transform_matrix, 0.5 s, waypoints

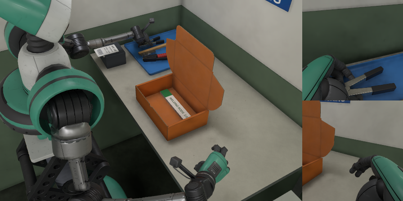R 389 -377 141, 29 61 -74, 90 9 42, 66, tips 15 6 124, 24 87 126, 6 88 125, -10 40 66, -22 39 60. L 643 521 19, 58 2 -81, 2 -100 -1, 17, tips 15 -24 124, 15 -68 125, 6 -43 66, -10 -40 58, -21 -39 53. Base. Camera -45 -823 957, 34 65 -68, 88 -47 -1
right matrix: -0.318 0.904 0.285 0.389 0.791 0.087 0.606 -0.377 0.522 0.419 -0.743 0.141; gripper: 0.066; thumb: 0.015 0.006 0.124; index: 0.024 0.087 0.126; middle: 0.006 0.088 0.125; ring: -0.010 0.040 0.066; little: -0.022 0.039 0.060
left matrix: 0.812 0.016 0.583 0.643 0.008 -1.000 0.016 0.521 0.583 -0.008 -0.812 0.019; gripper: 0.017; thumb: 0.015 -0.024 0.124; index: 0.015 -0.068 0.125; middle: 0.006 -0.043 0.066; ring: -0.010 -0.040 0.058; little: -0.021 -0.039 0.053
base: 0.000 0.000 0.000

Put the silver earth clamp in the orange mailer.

right index: 0.024 0.087 0.125; ring: -0.010 0.040 0.067; little: -0.021 0.039 0.059
left matrix: 0.813 0.006 0.582 0.640 0.000 -1.000 0.011 0.519 0.582 -0.008 -0.813 0.060; gripper: 0.002; thumb: 0.016 -0.037 0.121; index: 0.017 -0.055 0.122; middle: 0.006 -0.044 0.063; ring: -0.010 -0.042 0.056; little: -0.021 -0.040 0.052
